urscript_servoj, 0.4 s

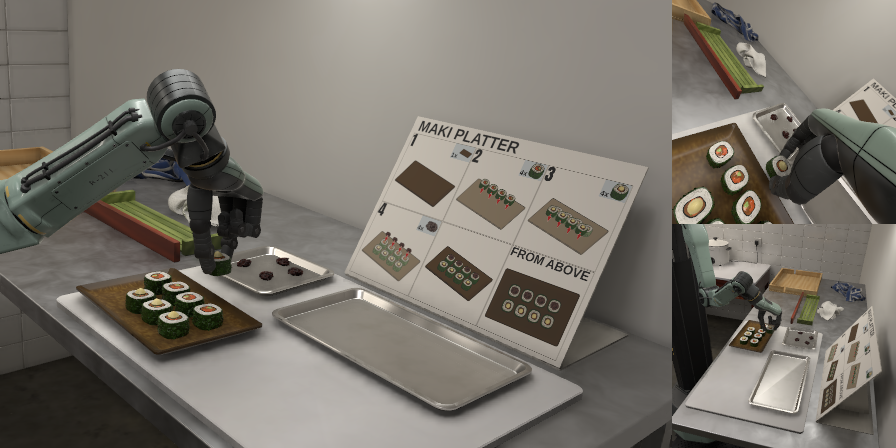R joints 12 7 117 32 -103 -46, 501 24 91, 1 0 -100, 67 74 0, 17, tips 19 30 149, 21 80 150, 8 52 82, -13 49 74. Torso joints 683. Base. Camera 302 -1022 473, 32 90 -29, 95 -32 7
servoj([0.2044, 0.1294, 2.0506, 0.5538, -1.7986, -0.8032])
rq_move(218)
set_thumb([0.019, 0.030, 0.149])
set_index([0.021, 0.080, 0.150])
set_middle([0.008, 0.052, 0.082])
set_ring([-0.013, 0.049, 0.074])
set_torso([0.683])
set_base([0.000, 0.000, 0.0000])

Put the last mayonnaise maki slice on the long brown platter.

servoj([0.2074, -0.0537, 2.2632, 0.6107, -1.8806, -0.8588])
rq_move(251)
set_thumb([0.021, 0.033, 0.148])
set_index([0.021, 0.078, 0.149])
set_middle([0.008, 0.052, 0.083])
set_base([0.000, 0.000, -0.0003])
